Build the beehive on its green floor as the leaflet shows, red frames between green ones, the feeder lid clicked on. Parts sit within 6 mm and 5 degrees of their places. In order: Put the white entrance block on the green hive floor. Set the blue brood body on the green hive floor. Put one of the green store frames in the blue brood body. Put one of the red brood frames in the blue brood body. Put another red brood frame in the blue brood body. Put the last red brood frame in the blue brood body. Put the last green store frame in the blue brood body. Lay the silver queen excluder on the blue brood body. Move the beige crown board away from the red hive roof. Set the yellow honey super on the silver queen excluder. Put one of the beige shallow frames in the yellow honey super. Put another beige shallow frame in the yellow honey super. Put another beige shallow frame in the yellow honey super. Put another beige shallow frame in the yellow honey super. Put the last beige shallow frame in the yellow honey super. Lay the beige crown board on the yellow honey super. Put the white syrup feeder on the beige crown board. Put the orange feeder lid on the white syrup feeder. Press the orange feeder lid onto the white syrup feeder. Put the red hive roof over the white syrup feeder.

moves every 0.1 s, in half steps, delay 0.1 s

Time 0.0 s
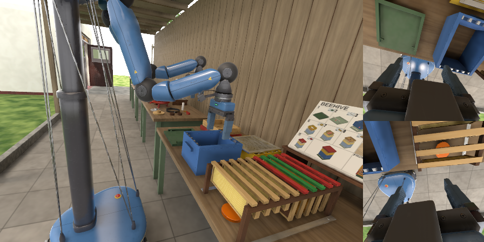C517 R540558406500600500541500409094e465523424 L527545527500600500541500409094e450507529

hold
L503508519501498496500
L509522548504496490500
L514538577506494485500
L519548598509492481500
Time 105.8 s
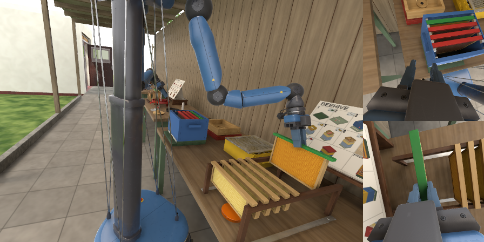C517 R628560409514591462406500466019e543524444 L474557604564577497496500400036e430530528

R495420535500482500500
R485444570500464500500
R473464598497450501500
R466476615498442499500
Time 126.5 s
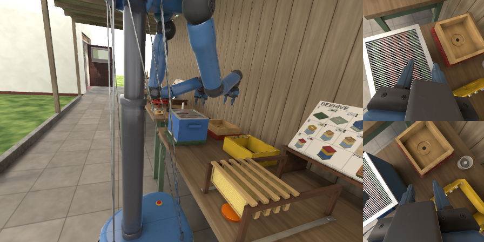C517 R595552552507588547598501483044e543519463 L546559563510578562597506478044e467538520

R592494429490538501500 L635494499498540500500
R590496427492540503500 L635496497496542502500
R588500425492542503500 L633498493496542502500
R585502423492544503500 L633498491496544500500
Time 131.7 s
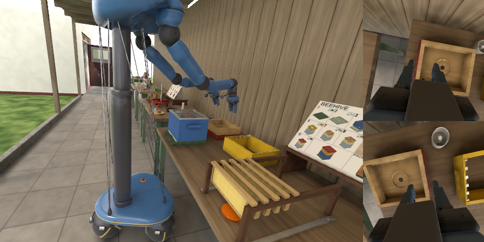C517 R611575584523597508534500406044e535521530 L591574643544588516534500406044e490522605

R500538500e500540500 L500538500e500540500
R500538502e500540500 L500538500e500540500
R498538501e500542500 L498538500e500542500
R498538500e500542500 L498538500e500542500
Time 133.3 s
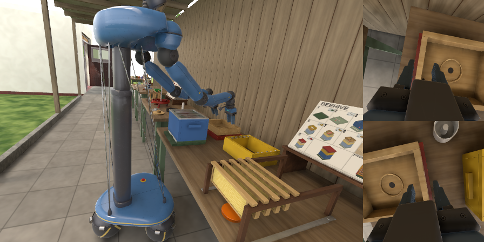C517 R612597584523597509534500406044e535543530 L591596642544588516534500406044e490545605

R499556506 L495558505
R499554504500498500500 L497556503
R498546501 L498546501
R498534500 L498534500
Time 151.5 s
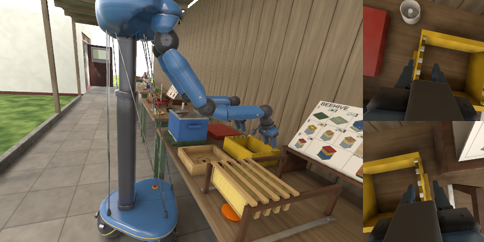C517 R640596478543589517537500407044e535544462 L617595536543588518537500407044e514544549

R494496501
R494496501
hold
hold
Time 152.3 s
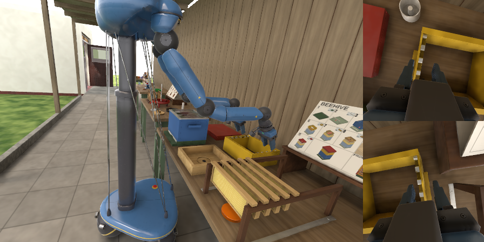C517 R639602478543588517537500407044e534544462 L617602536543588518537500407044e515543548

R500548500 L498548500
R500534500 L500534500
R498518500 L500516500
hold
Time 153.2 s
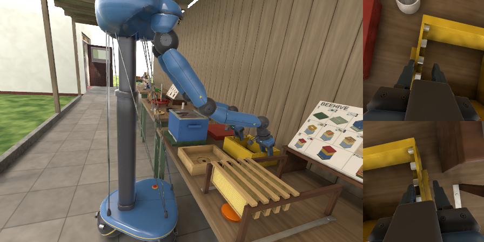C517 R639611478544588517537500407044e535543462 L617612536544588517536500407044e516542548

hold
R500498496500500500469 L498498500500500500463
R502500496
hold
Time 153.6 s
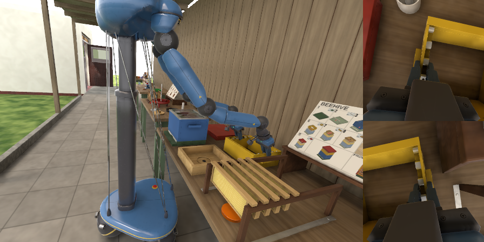C517 R639611478544588517537500407018e535543462 L616612536543589517537500407018e516542548

hold
R500496500 L500494498
R500476500 L500474500
R500450500 L500448500
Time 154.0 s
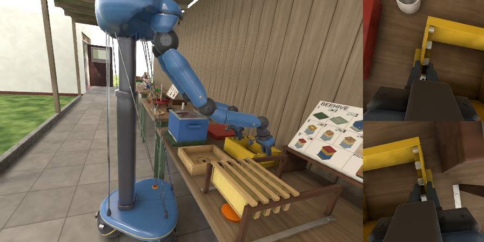C517 R639611478544588517537500407018e535544462 L616611536543589517537500407018e516543548

R496420502 L500420502
R490400505500502498500 L495400507500502498500
R481394514500504498500 L490396517500504498500
R470402523500508500500 L487402529500508498500
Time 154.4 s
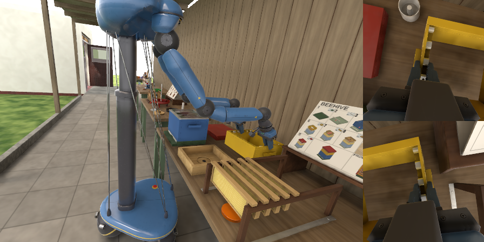C517 R638593478544588517535500406018e532546463 L616593537543589517535500406018e513545550

R459416538500510500500 L482416546500512498500
R449434551500514498500 L478434560500514498500
R438462562500514498500 L471464573500516500500
R434490570500514498500 L467490579498514500500
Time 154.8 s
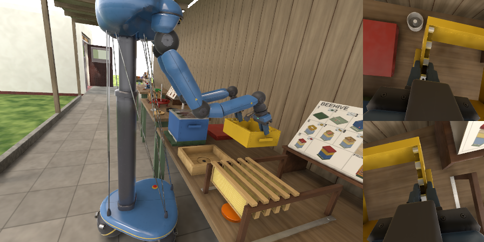C517 R630578486545588513528500404018e527549466 L613578546545588513528500404018e511547554

R437518572500512500500 L467518579500514500500
R444540566500510500500 L471538573500512500500
R461550550500508500500 L477550554500508500500
R475548531 L485546534
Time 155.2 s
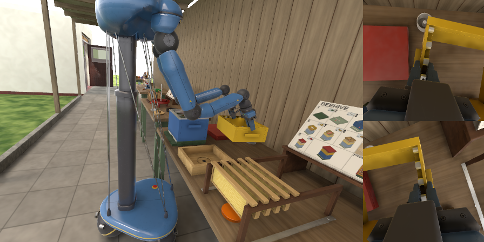C517 R616581501546588508517500401018e517554472 L606582563546588508517500401018e503553562

R487528511 L491526515500502500500
L496506504
R500498498
hold
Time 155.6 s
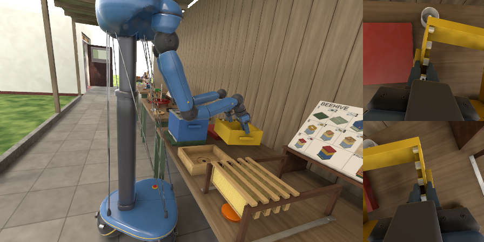C517 R613588505546589507515500401018e514555472 L604589567546589507515500401018e499554564

L500494500
R500490498e498494498 L500488500e500492500
R500478498e498482498 L500476500e500482500
R498464498e498470498 L498464500e500468500
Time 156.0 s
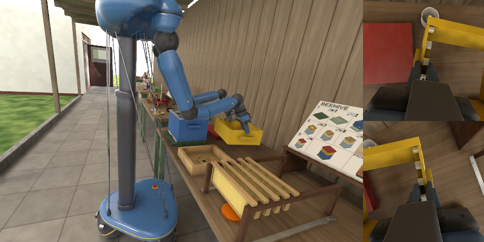C517 R613586505546589507515500401018e514553472 L604587567546589507515500401018e499553564

R498454498e500462498 L498452500e500460500
R498446498e500458500 L498442500e502458500
R500446498e502460500 L500444500e504458500
R500454498e500460500 L500452500e502460500
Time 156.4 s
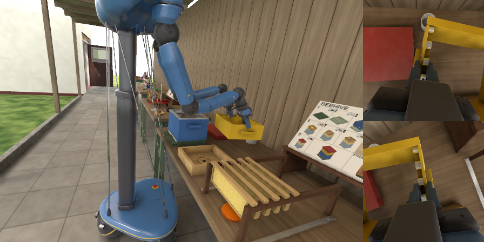C517 R613577505546588507515500401018e514546472 L604577567546589507515500401018e499546564

R500458498e498460498 L500456500e500460500
R500458498e498460498 L500456500e500460500
R500458498e500460498 L500456500e500460500
R498458498e500460498 L498456500e500460500
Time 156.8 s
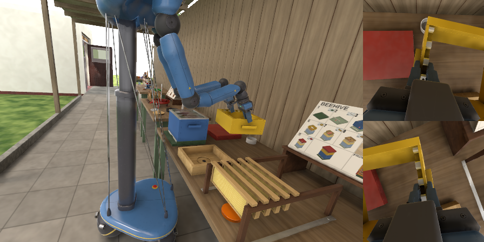C517 R613567505546588507515500401018e514535472 L604567567546589507515500401018e499535564

R498458498e498460498 L498456500e500460500
R500458498e498460498 L498456500e500460500
R500458498e500460498 L500456500e500460500
R500458498e498460498 L500456500e500460500
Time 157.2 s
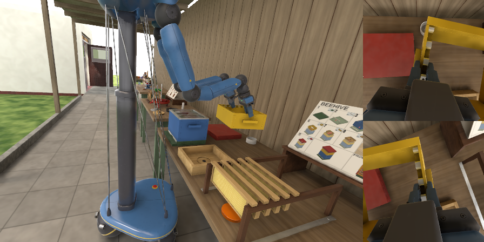C517 R613558505546588507515500401018e514526472 L604558567546589507515500401018e499526564

R500458498e498460498 L500456500e500460500
R498464498e498462498 L498462500e498460500
R498476498e496468498 L498474500e498466500
hold
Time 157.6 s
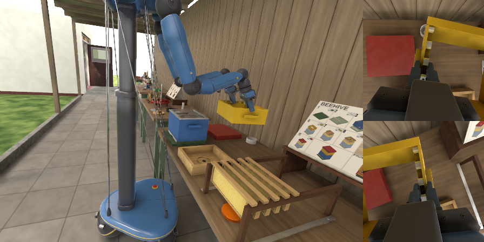C517 R613551505546588507515500401018e514518472 L604551567546589507515500401018e499517564

R500496498
hold
hold
hold
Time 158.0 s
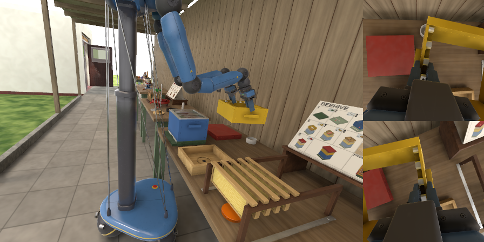C517 R613551505546589507515500401018e514518472 L604552567546589507515500401018e499517564

B499500501
B492499505
B478498514
B463496523
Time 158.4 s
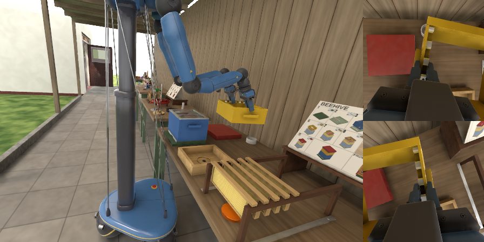C517 R612552507545589508516500401018e513518472 L602552568546589507516500401018e498517564

B451495530
B445494534
B444494535
B449494533
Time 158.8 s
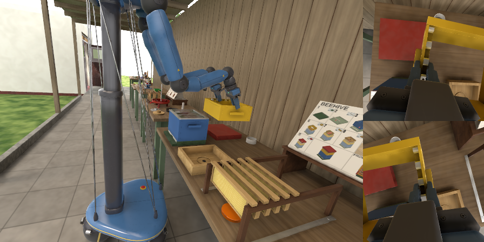C517 R589551516545588512526500403018e497517472 L574551576545589511525500403018e474517562

B459495527
B472496519
B488498509
hold
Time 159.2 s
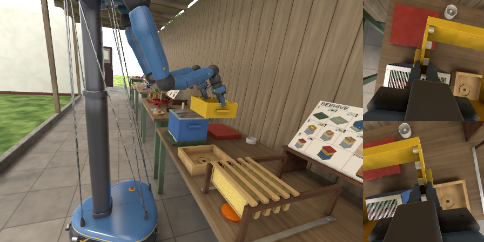C517 R571550520544588515533500405018e481518471 L551551579545588515533500405018e450517558

R508502501500500500500
hold
R498496500
hold
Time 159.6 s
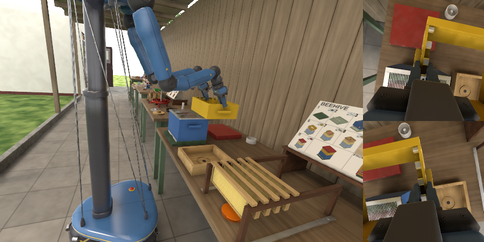C517 R574552521544589515532500405018e481518471 L554552581544589515532500405018e450517559

hold
hold
hold
hold
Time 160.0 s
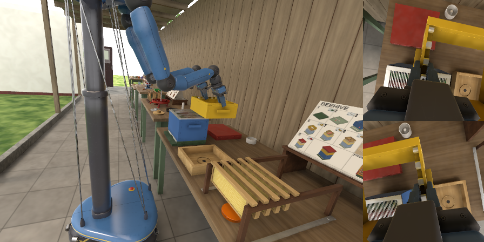C517 R572551521544588515532500405018e481518471 L552551580544588515532500405018e450517558

R473500512500500500500 L473498512
R440498525 L440498525
R417498531 L417498531
R409498534 L409496534
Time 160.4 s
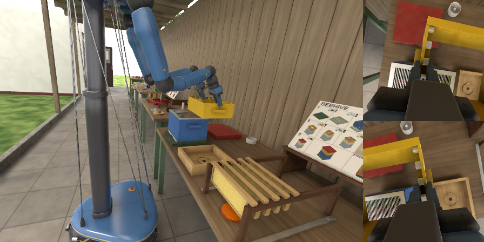C517 R565552525544589515532500405018e477519470 L545552584544589515532500405018e445519559

R409500536 L407500536
R413502537 L413502537
R416504537 L415504537
R419504535 L417504535
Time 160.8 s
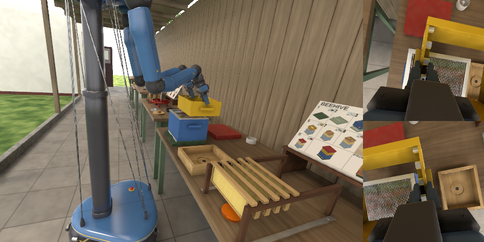C517 R543552534544588515532500405018e465523468 L523553593545588515532499405018e425525557

R429502528 L427502530
R444500521 L444500521
R469500511 L469498511
hold
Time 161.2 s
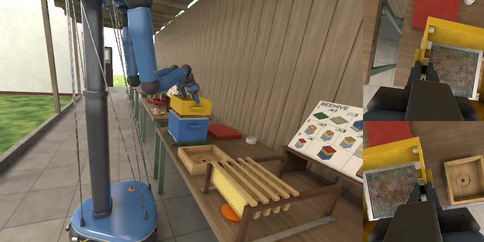C517 R530553539544589515532500405018e461523467 L510553598544588515532500405018e417525554

R502498498 L502498500
hold
R500500498 L500500500
R496510498 L496510500
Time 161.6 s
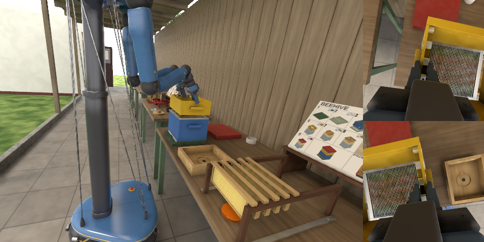C517 R531553539544589515532500405018e461523467 L511554598544588515532500405018e417525554

R496520498500498498500 L492522497
R496520498 L494522497
R498514498 L498514500500500500500
R500510498 L500510500
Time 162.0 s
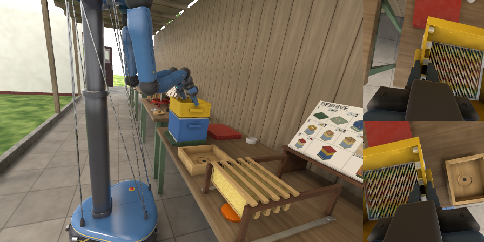C517 R530557539544588515533500405018e460524466 L510558598545588515533499405018e415526554

R500508498 L500508500
hold
R498500498
hold
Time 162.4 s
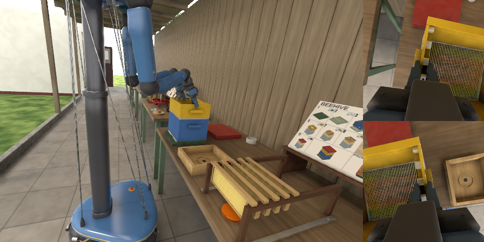C517 R531559539544588515533500405018e459524465 L511559598545588515533500405018e415525553

hold
L498496500500500500500
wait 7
R498500500500500498518 L498498500500500500518
hold
hold
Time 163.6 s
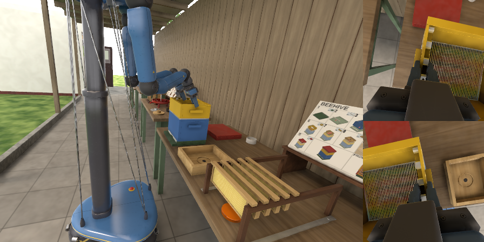C517 R531559539545588516533500406018e459524465 L510559598545588515533500406018e415526553

hold
hold
R500500500500500500500 L500500498
R500492500 L500494498
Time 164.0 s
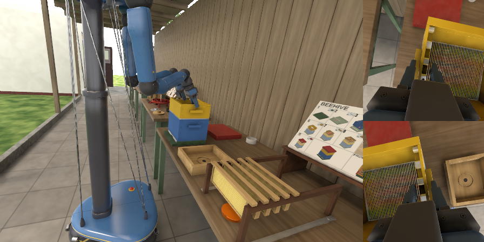C517 R530559539545588515533500406036e459524465 L510559598545588515533500406036e415526553

R500464500 L500468500
R500436496 L500446502
R503420486500502500500 L498454500500502500500
R507420468500508500500 L498468496500504498500
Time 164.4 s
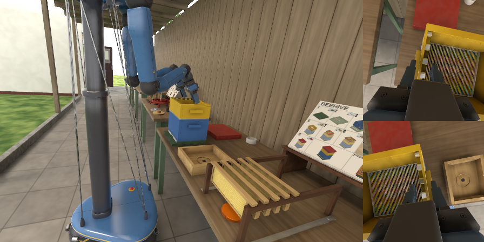C517 R530550538545588516533500405036e460524466 L510552598545588515533500405036e416525554

R514432435502516502500 L499472492500510496500
R519450401504524502500 L499472488500514496500
R522474381504530502500 L498474482500514496500
R523494374504532502500 L496476480502516496500
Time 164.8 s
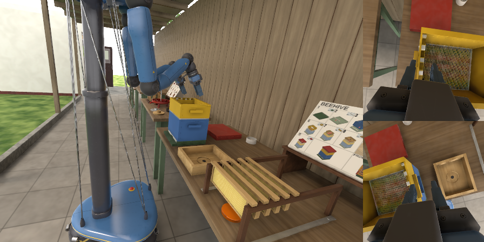C517 R534536521545588511519503402036e461524464 L510546596548587512525499403036e417525554

R523508372502532502500 L494480477502516496500
R521516373502534502500 L492484477500516496500
R521522373502536500500 L492486475501516494500
R521526373500536500500 L492488475501516494500
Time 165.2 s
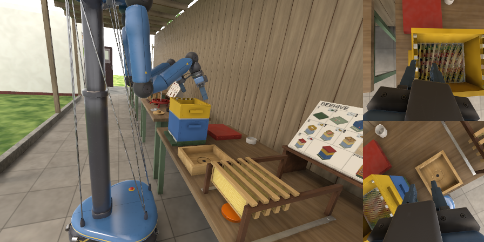C517 R539539489545589501491506401036e453525453 L508541590553585506511500401036e413526553

R519532375500536502500 L492488473500516496500
R519536375500536500500 L490492471500514496500
R519540373500536500500 L491492469498514496500
R519540375498536502500 L489494469498514496500
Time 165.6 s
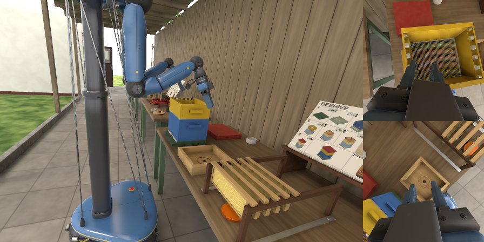C517 R543546462543590490465507407036e447526450 L506539584556583500500500400036e410526551

R517542375498536502500 L489496469500514496500
R517544377498536502500 L489496469501514494500
R515546379498538502500 L487498467499514494500
R514548379498538502500 L487500465498514496500
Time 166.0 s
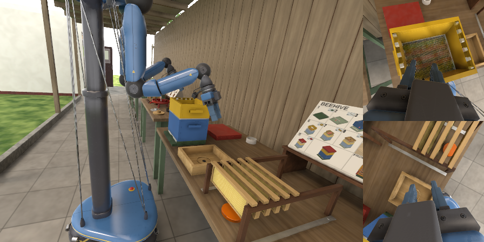C517 R547556435537590479441505420036e449526451 L504538576559581493489500401036e404525548

R514550379498538502500 L487500463500514496500
R513550379498538502500 L485500463500512496500
R512550381498538502500 L483504460498512496500
R512552381498538504500 L483504460498512496500
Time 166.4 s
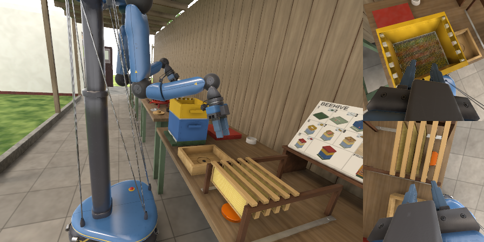C517 R550567409528591469420504440036e457525448 L500539568560579487479500402036e398524546

R510554382500538504500 L484506458498512496500
R509552390500536504500 L483508460498512496500
R506542412498530504500 L487506467498510498500
R503530438498522504500 L490504477498506498500
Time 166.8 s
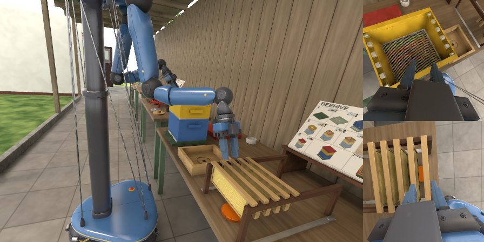C517 R552576387517592464408501460036e467523443 L497540560561577482472500404036e392523544

R503516468 L495504490
hold
L498500500
hold
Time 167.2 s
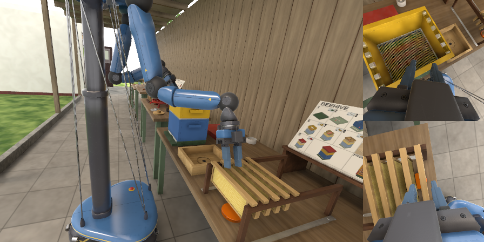C517 R552579381513592462406500467036e473522439 L496541558561576480470499405036e390522544

R500506500500502500497
R502528500500502500497
R504548500498500498500
R502556500
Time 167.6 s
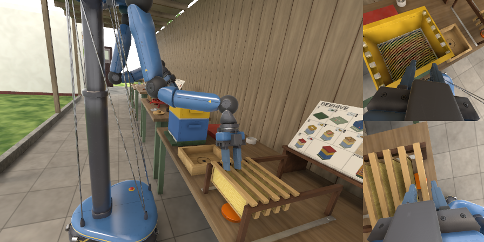C517 R552585381513591461405500468036e473522439 L496541558561576480470499405036e389522544

R500554502
R500542500
R500530500
R500516500
